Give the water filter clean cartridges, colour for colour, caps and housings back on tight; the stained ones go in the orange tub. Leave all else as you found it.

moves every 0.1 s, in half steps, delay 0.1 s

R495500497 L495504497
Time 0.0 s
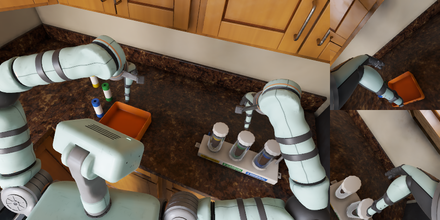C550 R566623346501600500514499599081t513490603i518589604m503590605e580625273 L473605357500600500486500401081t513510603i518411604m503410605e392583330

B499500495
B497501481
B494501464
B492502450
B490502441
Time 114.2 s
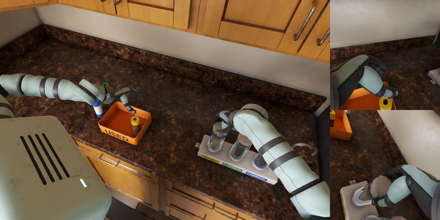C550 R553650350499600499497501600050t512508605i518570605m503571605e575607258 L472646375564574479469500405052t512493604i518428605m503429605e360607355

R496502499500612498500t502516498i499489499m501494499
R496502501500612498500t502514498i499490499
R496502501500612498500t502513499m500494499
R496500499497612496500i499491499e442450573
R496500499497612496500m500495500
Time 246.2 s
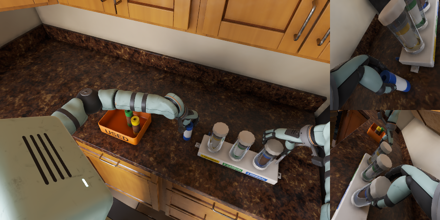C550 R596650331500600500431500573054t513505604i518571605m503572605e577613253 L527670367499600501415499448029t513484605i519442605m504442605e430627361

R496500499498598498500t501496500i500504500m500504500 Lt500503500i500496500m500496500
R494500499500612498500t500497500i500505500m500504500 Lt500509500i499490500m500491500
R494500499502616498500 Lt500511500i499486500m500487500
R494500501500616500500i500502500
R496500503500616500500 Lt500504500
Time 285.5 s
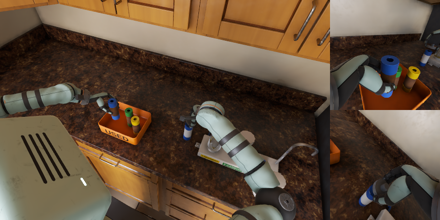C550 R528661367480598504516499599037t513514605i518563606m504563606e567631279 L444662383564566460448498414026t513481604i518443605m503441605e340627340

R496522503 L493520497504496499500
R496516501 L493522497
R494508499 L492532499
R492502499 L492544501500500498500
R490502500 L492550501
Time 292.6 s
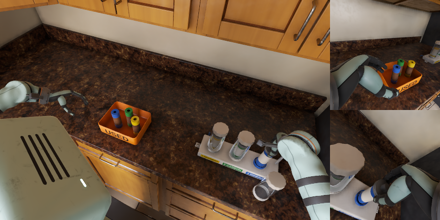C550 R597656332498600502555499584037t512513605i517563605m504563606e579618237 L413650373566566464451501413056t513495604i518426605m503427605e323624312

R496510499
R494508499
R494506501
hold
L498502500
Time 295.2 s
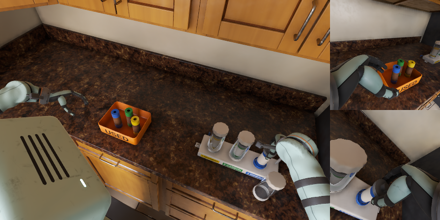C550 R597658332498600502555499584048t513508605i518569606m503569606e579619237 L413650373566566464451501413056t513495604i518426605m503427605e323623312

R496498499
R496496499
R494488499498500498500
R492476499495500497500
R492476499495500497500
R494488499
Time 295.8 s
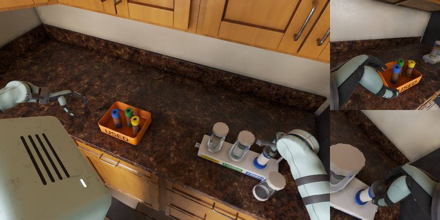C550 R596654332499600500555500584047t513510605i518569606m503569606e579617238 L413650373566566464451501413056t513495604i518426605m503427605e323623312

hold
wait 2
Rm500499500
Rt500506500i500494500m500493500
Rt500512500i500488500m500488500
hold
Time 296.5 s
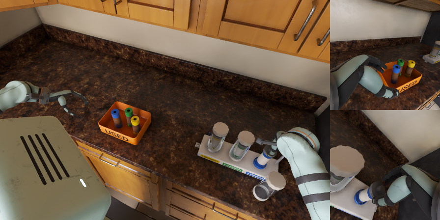C550 R596653332500600500555500584041t513512605i518566606m504565606e579617239 L413650373566566464451501413056t513495604i518426605m503427605e323623312

Rt500504500i500494500
Rt500504500i500497500
Rt500504499i500496499m500497499
Rt501511497i500491498m500495498
R496502503500498498500t500503499i500498499m500499499
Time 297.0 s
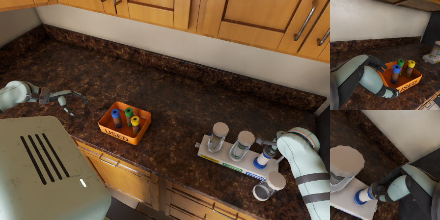C550 R596653332500600500555500584018t513524604i518554605m504555605e579617239 L413650373566566464451501413056t513495604i518426605m503427605e323623312

R496506503t500499500i500502500m500501500
R494510501i500505501
R494512499
R496518499500500500500
R496524499
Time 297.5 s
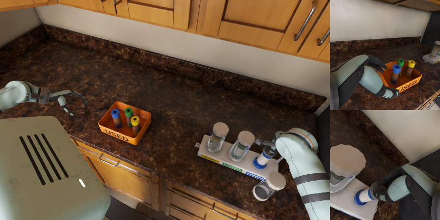C550 R596654332501600500554500584019t513524604i518554605m504556605e579617239 L413650373566566464451501413056t513495604i518426605m503427605e323623312

R496526501t499498501i500503501
R498532500m500501501
R498536500t500501500i500499500
R498538500t501506499i500496499m500499500
Rt501510497i500494498m500497499
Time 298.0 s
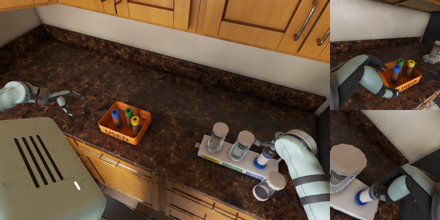C550 R596655332501600501554499584019t513524604i517555605m503556605e579618239 L412650373566566464451501413056t513495604i518426605m503427605e323623312

Ri500493498
Rt501510498i500495499
hold
R500534500m500500501
Rt501505500
R500530500t501503500i500499500
R500514500t500501500
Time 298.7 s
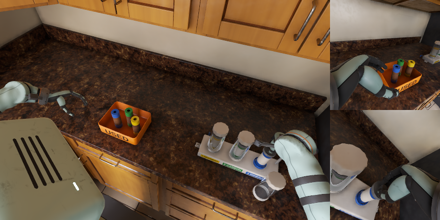C550 R596655332501600501554499584009t513530602i518550603m504553603e579618239 L412650373566566464451501413056t513495604i518426605m503427605e324623313

R500494500t500499500i500501500m500501500
R500472500498498500500t500498500m500502500
R495454495500496500500t500498500i500502500m500502500
R488456475t500497500i500504500m500503500 L491502497
R485466456502496498500t500489502i500511502m500509501
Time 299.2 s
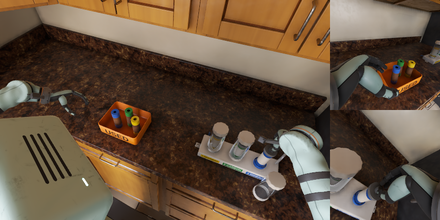C550 R597650332500600500553501585012t513528602i518551603m504554604e579616239 L413650373566566464451500413056t513495604i518426605m503427605e324623312

R486484431500492500500t500482502i500517502m500515501
R485498413500492500500t500477502i500521502m500519501
R485512413500492500500t500480501i500519501m500517501
R485520425498492500500i500512500m500512500
R488526449m500506500
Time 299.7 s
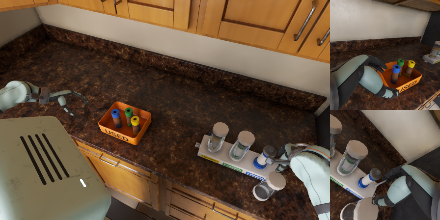C550 R594647313501600501548499588055t513506605i518574606m503574605e575605219 L413650373566566464451501413056t513495604i518426605m503427605e323623312

R492528471498498502500t500497500
R494518489500498502500
hold
hold
R496504499
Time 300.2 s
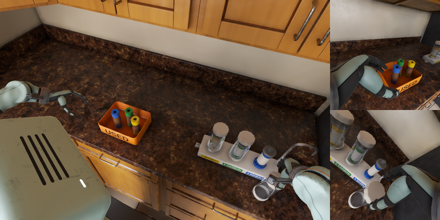C550 R593651306500600500545500589068t513499605i518579606m503579605e571599212 L413650373566566464451501413056t513495604i518426605m503427605e323623312

R496518499
R498532498498500500500
R498536498
R496532501
R494520501
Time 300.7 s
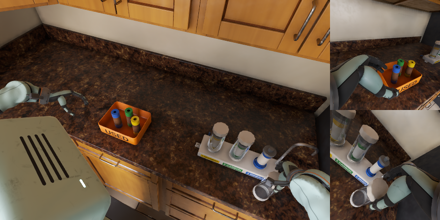C550 R593657305500600500545501589068t513499605i518579606m503579605e571601212 L413650373566566464451501413056t513495604i518426605m503427605e323623312

hold
hold
hold
Rt500504500i500496500m500495500
hold
Rm500495500
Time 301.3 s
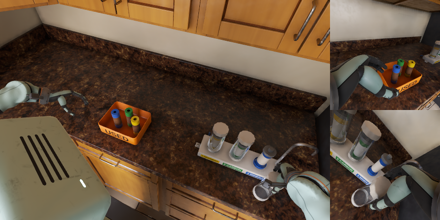C550 R593659305500600500545500589064t513500605i518577606m503577605e572602213 L413650373566566464451501413056t513495604i518426605m503427605e323623312

Rt500503500i500496500m500495500
Rt500503500i500496500m500495500
Rt500503500m500495500
Rt500503500i500496500m500495500
Rt500499500i500496500m500501500
Ri500496500m500501500
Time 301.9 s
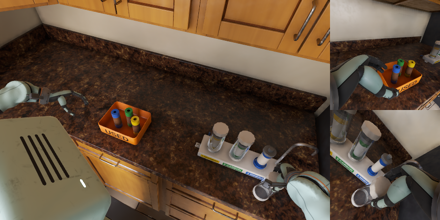C550 R593659305500600500545500589054t513504605i518571606m503570605e572602213 L413650373566566464451501413056t513495604i518426605m503427605e323623312

Rt500505500i500498500m500498500
Rt501517499i500493499m500494499
Rt501527497i499487499m500491499
R496490501t501527496i499485498m500491498
R496472501500496498500t501527495i499483497m500489498
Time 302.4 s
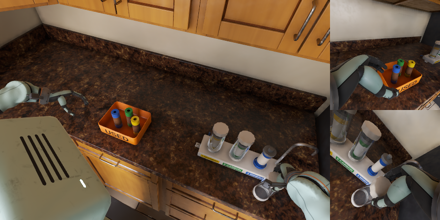C550 R593659305500600499545501589051t513507605i518570605m503570605e572602213 L413650373566566464451501413056t513495604i518426605m503427605e323623312

R494446501500486498500i500482497
R495420505500474500500m501488498
R498402510500460500500
R499390520500446500500
R501386534500440502500
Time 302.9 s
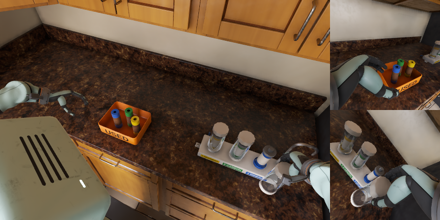C550 R593636308501600499516501599050t513506604i518569605m504569605e572601215 L413650373566566464451501413056t513495604i518426605m503427605e323623312

R501390548500436502500
R503406560500438500500e528530629
R505430572502448500500
R503456572500460498500
R500486565500470498500
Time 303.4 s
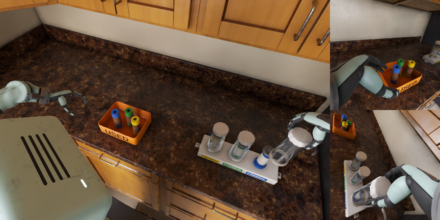C550 R596614322500600500468500595050t513506604i518569605m504569605e578606240 L413650373566566464451501413056t513495604i518426605m503427605e323623312

R499508547500480498500
R500524524500488498500
R499524508
R496514499
Rt502527496m500489498
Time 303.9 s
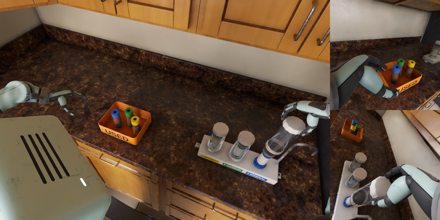C550 R597617331500600500455500589050t513506604i518569605m504569605e576607256 L413650373566566464451501413056t513495604i518426605m503427605e323623312

hold
hold
R496514501
R496532501502494498500
R494552499502478500500
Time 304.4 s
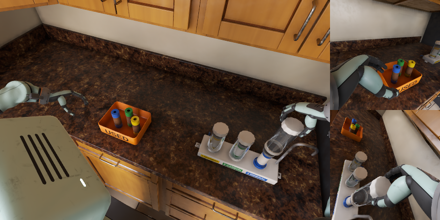C550 R597619332501600500454501589050t513506604i518569605m503569605e576608256 L413650373566566464451501413056t513495604i518426605m503427605e323623312

R493568497502460500500
R495582497500448500500
R495586497500446500500
R491574497500452500500
R491560495500460500500
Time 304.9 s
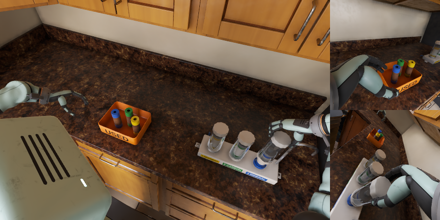C550 R597640332500600501422499563050t513506604i518569605m503569605e576617261 L413650373566566464451501413056t513495604i518426605m503427605e323623312

R491544495500472498500
R493530495500490498500
R496514499498536500500
R498506498498582500500
R499504496500604498500t503528496
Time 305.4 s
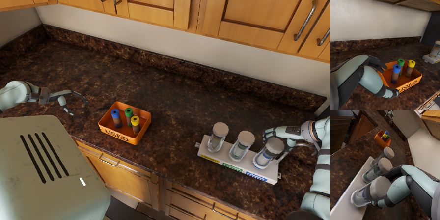C550 R596648332500600500424500565050t513506604i518569605m503569605e575623262 L413650373566566464451501413056t513495604i518426605m503427605e323623312

R498500498502608498500
R498500500502608500500
R498500500502606500500
R498502498500606500500
R498502498500606500500
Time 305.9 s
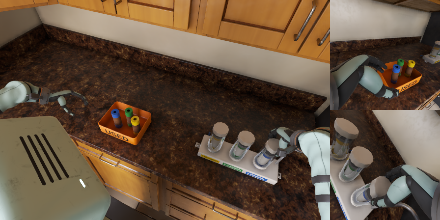C550 R597649332501600499514501599050t514506605i519569605m503569605e579620240 L413650373566566464451501413056t513495604i518426605m503427605e323623312

R498502498502606500500
R496502499502606500500
R496502499500606498500
R498502498500606498500
R496502499500606498500
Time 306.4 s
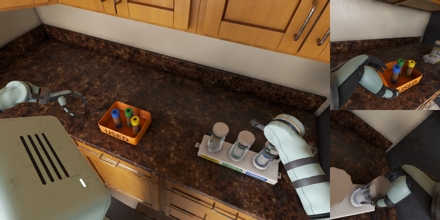C550 R597649332500600499591500542050t514506605i519569605m503569605e579615246 L413650373566566464451501413056t513495604i518426605m503427605e323623312

R496502499500606498500
R496502499498606500500e472466583
R494502499498602500500e460440583 Le506486513
R492502501498586498500e449420575 Le506486511
R494502499500570498500e438414568
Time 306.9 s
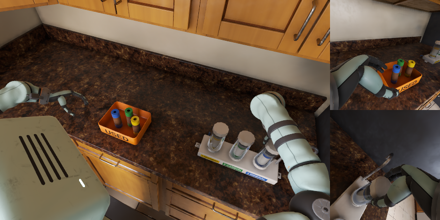C550 R597649331498600498586500450050t513506605i519569605m503569605e572604268 L413649373566566464451501413056t513495604i518426605m503427605e323624312

R495502497500562498500e432436571
R496498499502550498500
R496498501502526498500
R498498500502508498500
hold
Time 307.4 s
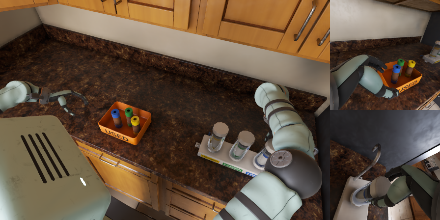C550 R597649331498600499559500419050t513507605i519569605m503570606e557588282 L413650373566566464451501413056t513495604i518426605m503427605e323624312

hold
R496500501502500498500t501515499i499491499m501494499
R496500501502498498500t500501500i500499500m500499500
R496500501502496498500t500499500i500501500m500501500
R494500501502492498500t500499500i500501500m500501500
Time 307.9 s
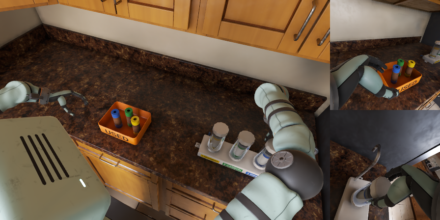C550 R597649331499600500560500420052t512505605i518570605m503571606e557588282 L413650373566566464451501413056t513495604i518426605m503427605e323624312

R494500501500478500500t500498500i500502500m500502500e510500484
R496500499500458500500t500497500i500502500m500502500
R496500499500428500500t500495500i500506500m500506500
R496502499500402500500t500497500
R495500497500390500500t500499500i500504500m500503500
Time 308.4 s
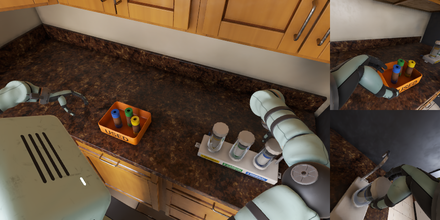C550 R597649332500600500588500453061t512501605i518575605m503575606e561585274 L413650373566566464451501413056t513495604i518426605m503427605e323624312

R493500497500388502500i500501500
R494500499500388502500
R496500499500388500500
R496500499500390500500e522532418
R493502497500390502500
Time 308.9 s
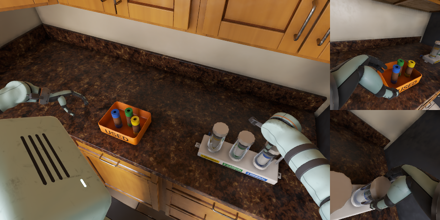C550 R597649332500600499584500554064t512501605i518578605m503577606e573591248 L413650373566566464451501413056t513495604i518426605m503427605e323624312

R493502497502390502500
R497500496502392502500
R500500498500394502500
R498500498501392504500
R494500501503388504500
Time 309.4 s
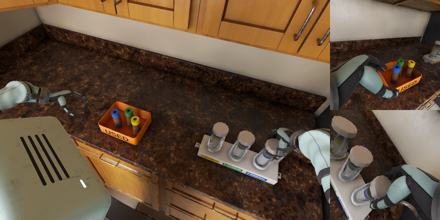C550 R597649331501600498498502600064t512501605i518578605m503577606e576598238 L413650373566566464451501413056t513495604i518426605m503427605e323624312

R492498501502388502500e507560584 Le506482515
R494500499502394500500e497570602
R493502495500402500500
R491506493498426500500
R491508493498466500500
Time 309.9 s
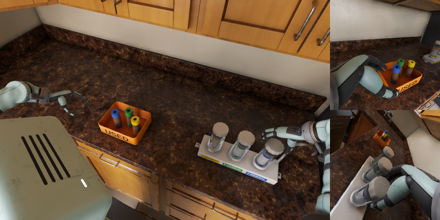C550 R597648331500600501416499554064t512501605i518578605m503577606e576612259 L413650373566566464451501413056t513495604i518426605m503427605e323624312

hold
hold
hold
hold
R494502499
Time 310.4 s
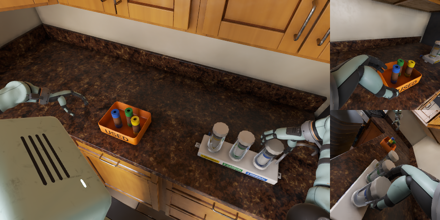C550 R597649331500600500412500547064t512501605i518578605m503577606e575616265 L413650373566566464451501413056t513495604i518426605m503427605e323624312

hold
R493502497
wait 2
Rt501502500i499497500m501497500
R491500495500504498500t501504500i499495500m501495500e497510509
R491498495500506498500i500495500e499514506
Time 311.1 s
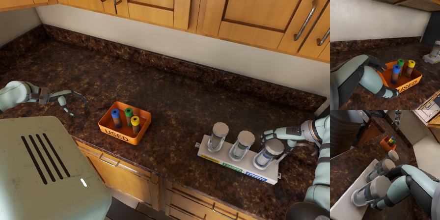C550 R597649331500600500412500547063t512501605i518577605m503577606e574616265 L413650373566566464451501413056t513495604i518426605m503427605e323624312

R493500497500510500500t500504500i500495500m500495500e499512504
R496502499500526500500t500504500i500496500e506516489
R496500499500544500500t500501500i500499500m500500499
R495500497500572500500t501510500i500494500m500497499
R497502496500598500500t501520498i499488499m500494498
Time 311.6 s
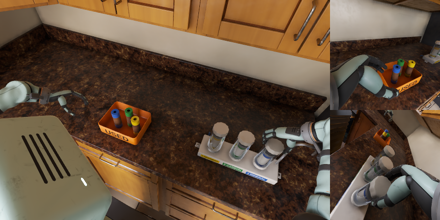C550 R597649331500600499423501564054t512505605i518572605m504571606e577619259 L413650373566566464451501413056t513495604i518426605m503427605e323624312

R498500498502610498500t502527496i499483498m500491499
R496500499502610498500i499482498
R496502501502610500500i499481498m500489499
R496502501500610500500t502522497i499483498m500490499
R496502501500610500500t502519498i499486499m500492499
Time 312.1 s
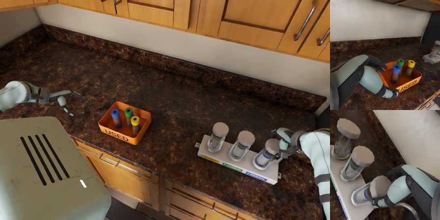C550 R597649331501600499512501599050t512508605i518571605m503570605e579613238 L413650373566566464451501413056t513495604i518426605m503427605e323624312

R496502501500612500500t502517498i499488499m500493499
R496502501500612500500t502515499i499490499m500494499
R498502500500612498500t502513499m501495499
R496502501498612498500i499491499
R496502501498612500500
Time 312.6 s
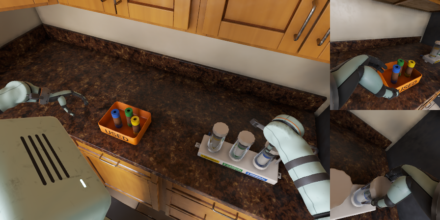C550 R597649331499600500592500539051t512506605i518570605m503570605e578609248 L413650373566566464451501413056t513495604i518426605m503427605e323624312

R496502501498612498500t502516499i499491499e472470593
R496502501498606498500
R494502501498588498500e455452578 Le506482513
R494502499496570501500t504516499e444436573
R496502499498562500500e432436573
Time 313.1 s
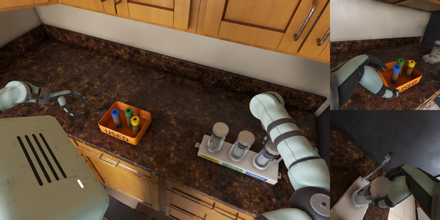C550 R597650331500600500584500445051t511506604i517570605m503570605e569599271 L413650373566566464451501413056t513495604i518426605m503427605e323623312

R498498500500552498500e439462564
R498496500502528498500
hold
hold
hold
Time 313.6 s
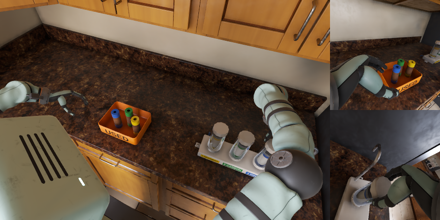C550 R597650331500600500560500420051t511507604i517570605m503571605e557588282 L413650373566566464451501413056t513495604i518426605m503427605e323623312

R495500497500500500500t505516499i500490499m500494499
hold
R498500498
hold
Rt502511500i499493500m500496500
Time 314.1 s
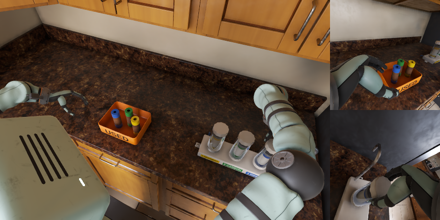C550 R597650331500600500560500420051t513506604i518570605m503570605e558588282 L413650373566566464451501413056t513495604i518426605m503427605e323623312

R496500501500496500500t501503500i500498500m500499500
R496498503500488500500t500499500i500501500m500501500
R496498501500468500500t500499500i500501500m500502500
R496500501500446500500t500498500i500502500m501502500
R494500501500420500500t500498500i500503500m500503500
